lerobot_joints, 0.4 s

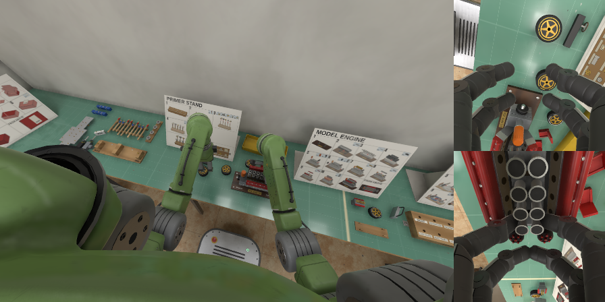R joints -23 -16 50 74 101 152 135, 426 -115 144, -1 -27 -96, 100 -1 -1, 18, tips 18 -17 147, 18 18 146, -18 6 142, -18 -6 142. L joints -1 -37 73 77 61 -149 -103, 403 189 191, 0 0 -100, 97 26 0, 31, tips 18 24 147, 18 -23 147, -18 -23 146, -18 23 146. Torso joints 819. Base. Camera 98 18 851, 50 13 -85, 26 -97 0
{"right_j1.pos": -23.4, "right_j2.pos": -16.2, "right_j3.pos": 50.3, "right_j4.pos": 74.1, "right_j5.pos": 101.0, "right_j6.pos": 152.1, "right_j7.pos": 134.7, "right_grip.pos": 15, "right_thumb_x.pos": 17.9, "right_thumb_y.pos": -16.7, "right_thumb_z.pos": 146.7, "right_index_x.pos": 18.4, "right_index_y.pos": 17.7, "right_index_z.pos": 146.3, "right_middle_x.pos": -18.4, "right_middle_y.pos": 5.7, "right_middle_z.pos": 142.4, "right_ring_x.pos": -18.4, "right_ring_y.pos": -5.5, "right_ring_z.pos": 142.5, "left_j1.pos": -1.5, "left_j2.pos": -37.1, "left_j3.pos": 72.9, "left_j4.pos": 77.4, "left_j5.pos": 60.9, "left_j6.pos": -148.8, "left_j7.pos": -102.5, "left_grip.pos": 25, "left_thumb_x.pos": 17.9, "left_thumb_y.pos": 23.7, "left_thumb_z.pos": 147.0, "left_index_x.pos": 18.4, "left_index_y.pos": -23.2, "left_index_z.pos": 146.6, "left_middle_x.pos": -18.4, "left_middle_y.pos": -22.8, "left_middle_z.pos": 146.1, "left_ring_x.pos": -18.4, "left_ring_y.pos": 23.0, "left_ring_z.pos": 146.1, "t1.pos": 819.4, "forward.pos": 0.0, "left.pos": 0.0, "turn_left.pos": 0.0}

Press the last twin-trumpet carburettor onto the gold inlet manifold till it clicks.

{"right_j1.pos": -23.4, "right_j2.pos": -16.1, "right_j3.pos": 50.3, "right_j4.pos": 74.1, "right_j5.pos": 101.0, "right_j6.pos": 152.1, "right_j7.pos": 134.7, "right_grip.pos": 22, "right_thumb_x.pos": 17.8, "right_thumb_y.pos": -22.6, "right_thumb_z.pos": 147.1, "right_index_x.pos": 18.4, "right_index_y.pos": 23.6, "right_index_z.pos": 146.9, "right_middle_x.pos": -18.4, "right_middle_y.pos": 12.4, "right_middle_z.pos": 143.4, "right_ring_x.pos": -18.4, "right_ring_y.pos": -12.2, "right_ring_z.pos": 143.5, "left_j1.pos": -1.5, "left_j2.pos": -37.1, "left_j3.pos": 72.9, "left_j4.pos": 77.4, "left_j5.pos": 60.9, "left_j6.pos": -148.8, "left_j7.pos": -102.6, "left_grip.pos": 24, "left_thumb_x.pos": 18.0, "left_thumb_y.pos": 23.7, "left_thumb_z.pos": 147.1, "left_index_x.pos": 18.4, "left_index_y.pos": -23.1, "left_index_z.pos": 146.7, "left_middle_x.pos": -18.4, "left_middle_y.pos": -22.6, "left_middle_z.pos": 146.0, "left_ring_x.pos": -18.4, "left_ring_y.pos": 23.3, "left_ring_z.pos": 146.2, "t1.pos": 819.5, "forward.pos": -0.1, "left.pos": 0.1, "turn_left.pos": 0.0}
